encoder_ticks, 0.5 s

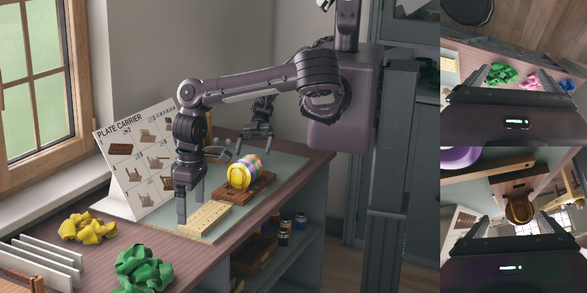R joints 81 73 -120 81 -40 60 27, 407 -327 108, -3 84 -54, -98 8 18, 110. L joints 16 121 -27 112 -70 24 105, 331 506 286, 0 0 -100, 0 100 0, 110. Torso joints 777. Base. Camera -159 1765 973, 29 -88 -36, -95 -32 0
2966,2882,688,2967,1597,2725,2352,110,2228,3425,1738,3320,1251,2325,3237,110,777,0,0,2048

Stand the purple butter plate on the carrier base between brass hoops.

2982,2701,522,2661,1576,2852,2094,110,2230,3426,1735,3321,1252,2325,3237,110,777,0,0,2048
